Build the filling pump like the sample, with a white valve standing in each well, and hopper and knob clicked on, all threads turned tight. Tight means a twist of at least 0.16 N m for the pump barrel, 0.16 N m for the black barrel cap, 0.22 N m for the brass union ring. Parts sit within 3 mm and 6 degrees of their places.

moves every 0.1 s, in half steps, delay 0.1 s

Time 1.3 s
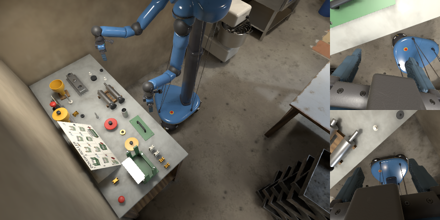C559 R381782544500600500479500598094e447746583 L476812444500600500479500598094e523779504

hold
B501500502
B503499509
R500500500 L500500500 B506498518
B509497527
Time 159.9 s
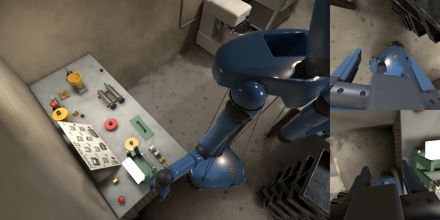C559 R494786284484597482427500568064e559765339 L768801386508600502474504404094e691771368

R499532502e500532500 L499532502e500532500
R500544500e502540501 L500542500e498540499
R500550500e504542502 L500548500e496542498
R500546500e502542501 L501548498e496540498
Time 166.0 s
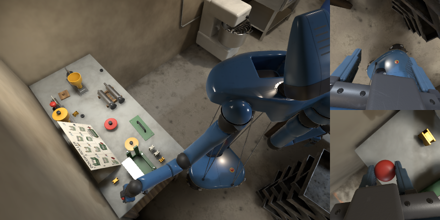C559 R445817285462592489473500596040e534782330 L768834387508600502474504404094e691804368

R544422505501472498500
R533438504500478500500
R519466502500488500500
hold
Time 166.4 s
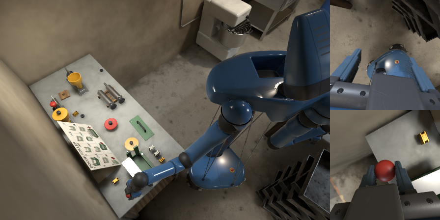C559 R454802286465592482455500589040e536784332 L768834386508600502474504404094e691804368

hold
hold
hold
B499499500
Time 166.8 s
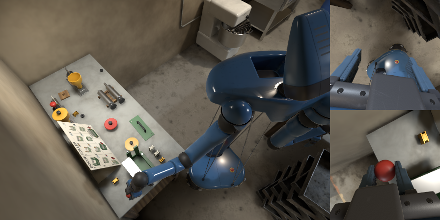C559 R454802286465592482455500589040e536784332 L768834386508600502474504404094e691804368

B497497497
B493494491
B489489485
B484484479
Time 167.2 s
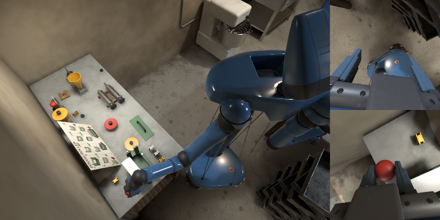C559 R451801291464592483456500590040e534784334 L767834386508600502472504404094e689804369

B479480474
B475477469
B472475465
B469472462
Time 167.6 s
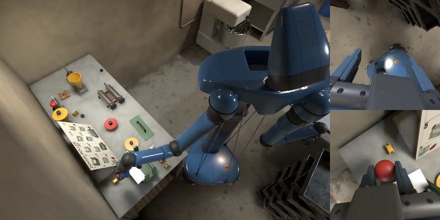C559 R433802316463592486464500593040e521784350 L756834384509600501464504407094e679804373

R501498503 B467470459
B466469457
B465469456
B465468456
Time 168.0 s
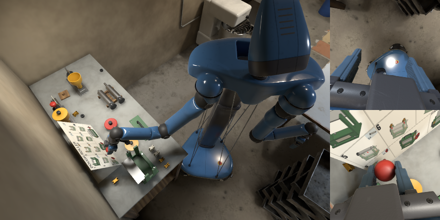C559 R409802363462592492478500598040e500784387 L738834382509600500451504413094e659804384

B465468456
B467470458
B468472460
B471474463
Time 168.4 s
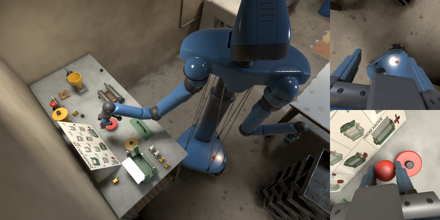C559 R395802403461592496490500599040e490784412 L724834383509600499441504419094e647804393

B474476467
B479479472
B483483478
B487487483
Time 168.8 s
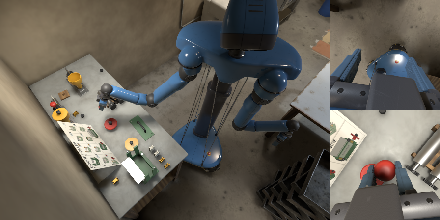C559 R387802437461592500500500600040e482784438 L713834385509600498433504426094e637804403

B491492488
B496496494
B499497497
B500492494
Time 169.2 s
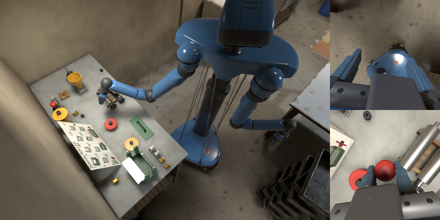C559 R385801447461592501503500600040e479784448 L710834386508600498431504428094e633804407

B499485487
B498477480
B497470474
B496465470
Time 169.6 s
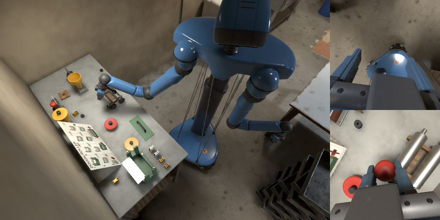C559 R380801459461592503507500600040e474784455 L701834383508600498428504431094e626804408

B496460466
B495457462
B495454459
B495452457
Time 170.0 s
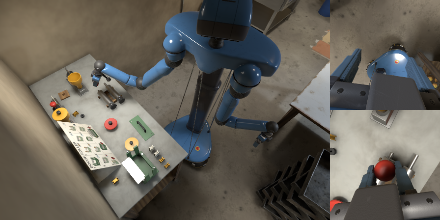C559 R366801493462592507518500598040e461784476 L677834381508600497421504439094e607804413

B495450456
B494450456
B495452457
B495454458
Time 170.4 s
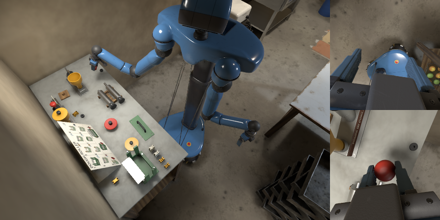C559 R354802541463592513533500594040e444784513 L644833383508600495412504452094e578804426

B495457461
B496460465
B497465469
B498471474
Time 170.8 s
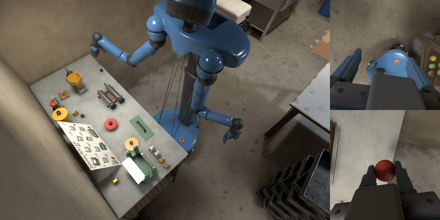C559 R351802572465592516543500591040e438784533 L624834386507600495408504461094e564804435

B498478480
B499484486
B499491492
hold
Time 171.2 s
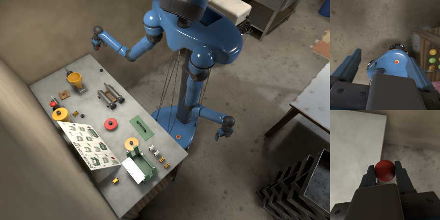C559 R350802591466592518548500588040e435784548 L612833389507600494406504467094e554804442

hold
hold
hold
hold
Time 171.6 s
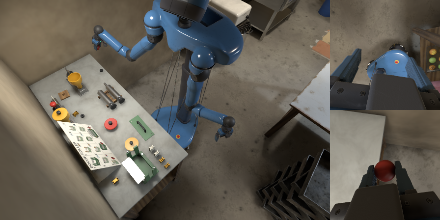C559 R351801590466592519548500588040e435784549 L612834389506600494406504467094e553804442

hold
hold
hold
hold
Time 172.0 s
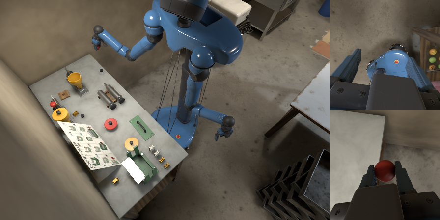C559 R351802591466592519548500588040e435784549 L612834389507600494406504467094e553804442

R485494474500494500500
R467488448500488500500
R453484428500486500500
R445482416500484500500
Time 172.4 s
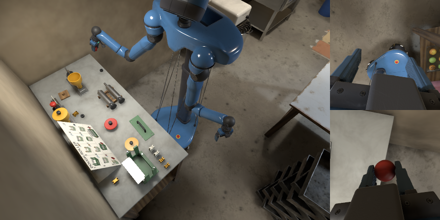C559 R346800583465592517543500591040e433783547 L612834389506600494406504467094e553804442

R442480411500482500500
R443480413500482500500
R443480413498482501500
R443478413498482501500
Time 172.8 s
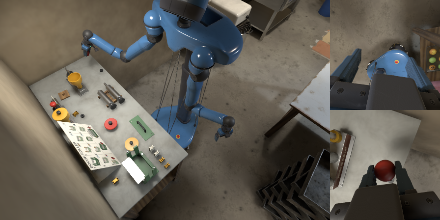C559 R333796563463592512530499595040e425779540 L612834389506600494406504467094e553804442

R443480413501482502500
R443480413501484502500
R442482411498484501500
R444484410498484501500
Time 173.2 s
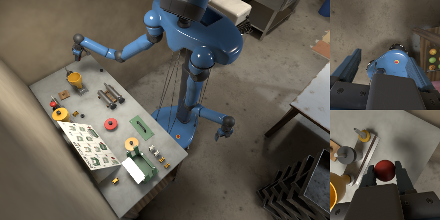C559 R319791541461592506516500599040e414769531 L612834389506600494406504467094e553804442

R445490412500486500500
R445498416500486500500
R457506435499488503500
R473512458499492503500
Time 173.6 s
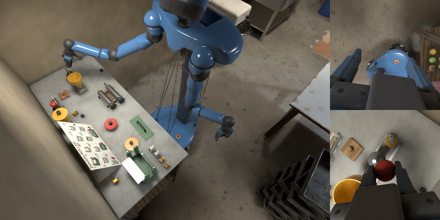C559 R307791523461592502506500600040e407759523 L612834389506600494406504467094e553804442

R488508479
R497502495
hold
hold
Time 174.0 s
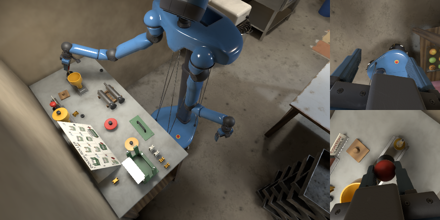C559 R305792521460592502504500600040e406757522 L612834389506600494406504467094e553804442

R497506499
R493516497
R495520499
R498522501
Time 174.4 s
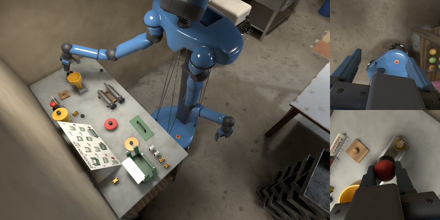C559 R305795520460592502504500600040e406757522 L612834389506600494406504467094e553804442

R500518500
R501514502
hold
hold
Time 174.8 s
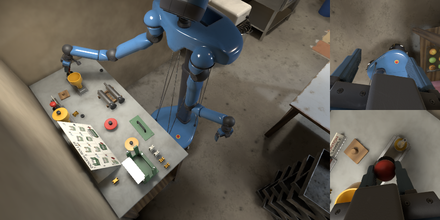C559 R304798520460592501504500600040e406757522 L612834389506600494406504467094e553804442

R500504500
hold
R500506500
R498514501
R496522500
R497532502
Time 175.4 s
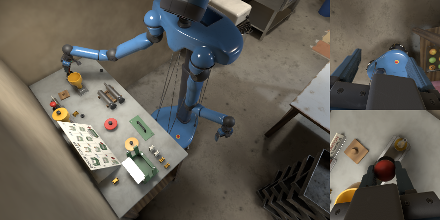C559 R304798520460591501504500600040e406757522 L612834389506600494406504467094e553804442

R494538501
R494542501
R497538502
R499516503
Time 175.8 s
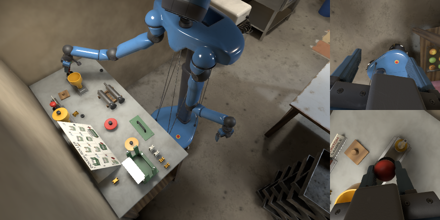C559 R304798520458591502504500600040e406757522 L613834389506600494406504467094e553804442

R504496502
hold
R501502502
hold
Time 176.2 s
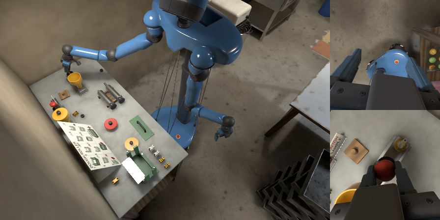C559 R304798520460592501504500600040e406758522 L612834389507600494406504467094e553804442

R503502501
hold
hold
R501502502501500497515
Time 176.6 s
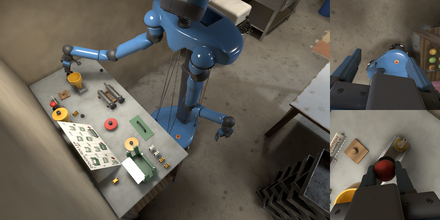C559 R304798520460592501504500600040e407758522 L612834389506600494406504467094e553804442

hold
hold
hold
hold
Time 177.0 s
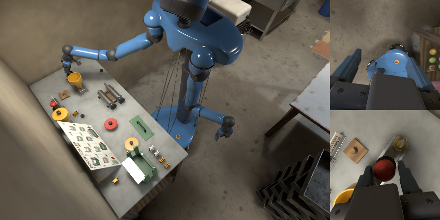C559 R305799520461592502504500600055e406757522 L612834389506600494406504467094e553804442

hold
R499480498
R500448500
R514436489500498500500
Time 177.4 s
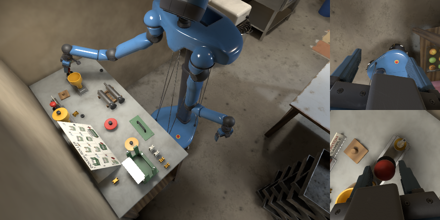C559 R304793520461592502504500600055e406756522 L612834389507600494406504467094e553804442

R541454471499492498500
R562480452501484497500
R573498435501480497500
R580510422500476496500
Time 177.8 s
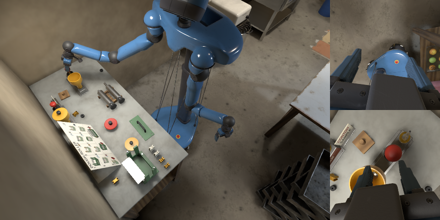C559 R316787510462592498494500600055e412765518 L612834389506600494406504467094e553804442

R580512420500476496500
R580510420500476496497
R580508420500474496497
R580510420501472495500
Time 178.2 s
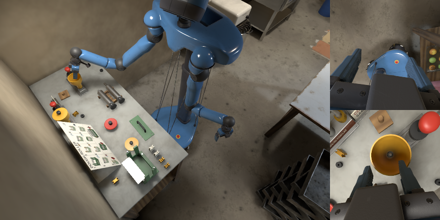C559 R334789493465593491475500597055e421776512 L612834389507600494406504467094e553804442

R579518418501472495500
R576524417501472497500
R575528418501470497500
R576528420501470495500
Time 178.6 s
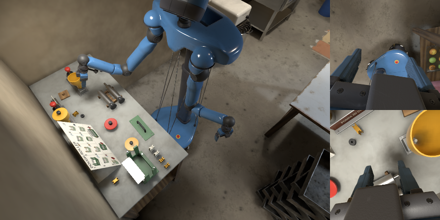C559 R349793477469594486457500590052e429781507 L612834389507600494406504467094e553804442

R574528421501470495500
R574528421501470497500
R574528421501470497500
R574530421502468496500
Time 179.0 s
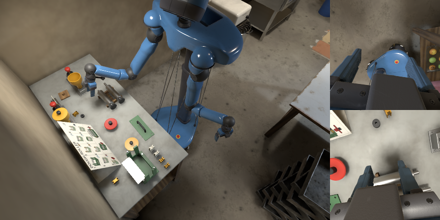C559 R368800457476595480435500576052e440788500 L612834389507600494406504467094e553804442

R574530421502468496500
R575528423501468497497
R573528424502468499497
R572528422502468499500
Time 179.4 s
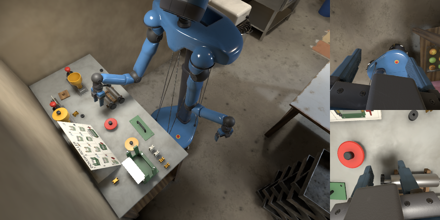C559 R382805442483596477420500560052e446790497 L612834389507600494406504467094e553804442

R574528421502468496500
R575528423502468496500
R575528423502468499500
R573528424502468499500
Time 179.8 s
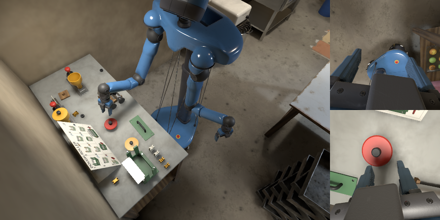C559 R401813422491597476407500536049e454791490 L612834389507600494406504467094e553804442

R573528424502468499500
R573528424502468499500
R573526424502470499500
R573526424502470499500
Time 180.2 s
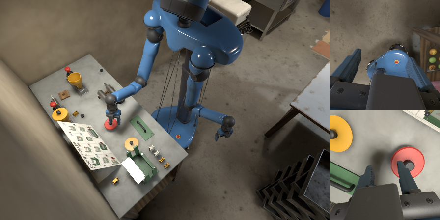C559 R417819405497597476401500512049e459789482 L612834389506600494406504467094e553804442

R573528424504470500500
R573528424503472501500
R573526424502472499500
R567524430502474499500
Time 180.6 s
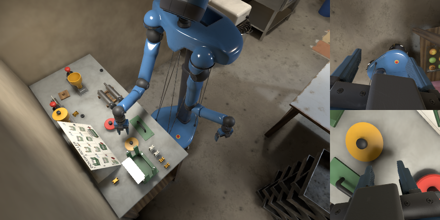C559 R432825390502598479400500492049e462785475 L612834389507600494406504467094e553804442

R557520440501478502500
R539514460500486500500
R516506484
hold
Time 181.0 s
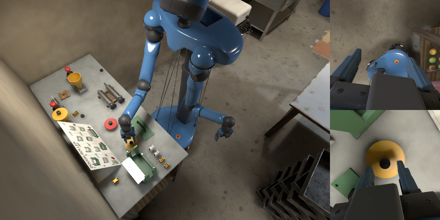C559 R443829378505598481402500478049e466779465 L612834389506600494406504467094e553804442

R499500503500500500500
hold
R501514497500500500493
R501544497
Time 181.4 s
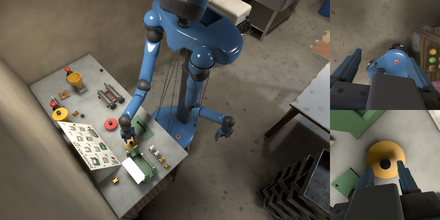C559 R443830378505598481402500478049e466779465 L612834389506600494406504467094e553804442

R501552497
R500534500
R500514500
hold
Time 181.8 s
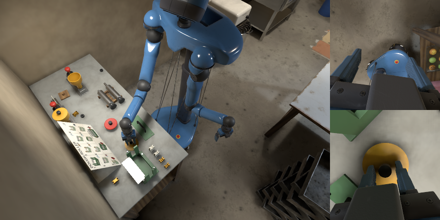C559 R443838378505598481402500478042e466779465 L612834389506600494406504467094e553804442

hold
R500498500500500500473
hold
R500500500
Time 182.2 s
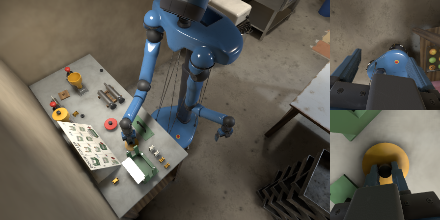C559 R443838378505598481402500478025e466779465 L612834389506600494406504467094e553804442

hold
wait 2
R501490502
R498478504
R485462514500504500500
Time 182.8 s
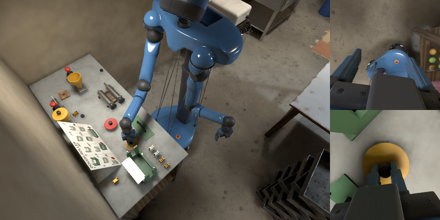C559 R443836378505598481402500478024e466779465 L612834389506600494406504467094e553804442

R471450529500508500500
R455440545500512500500
R444438559500516500500
R435448567500520500500
